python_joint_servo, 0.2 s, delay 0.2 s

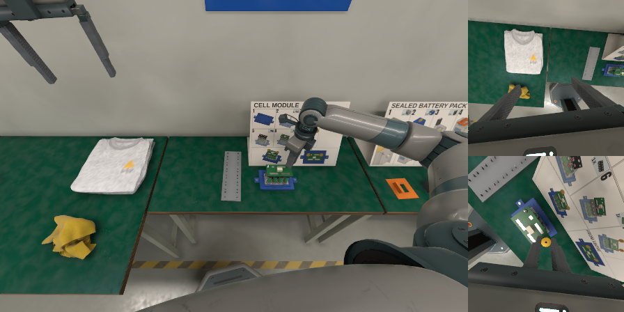R joints 51 59 -64 116 69 -90 -161, 504 -343 920, 0 0 -100, 56 -83 0, 23. L joints 120 38 -102 86 112 -98 47, 637 258 1300, 0 0 -100, 0 -100 0, 128. Torso joints 816. Base. Camera 129 -17 1534, 59 -13 -79, -22 -98 0
right.servo_j([0.897, 1.033, -1.125, 2.029, 1.207, -1.576, -2.813])
right.gripper.move(0.023)
left.servo_j([2.087, 0.669, -1.783, 1.503, 1.962, -1.712, 0.820])
left.gripper.move(0.128)
torso.move(0.816)
base.move(0.000, 0.000, 0.000)

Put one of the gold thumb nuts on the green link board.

right.servo_j([0.899, 1.019, -1.134, 2.015, 1.202, -1.592, -2.813])
right.gripper.move(0.000)
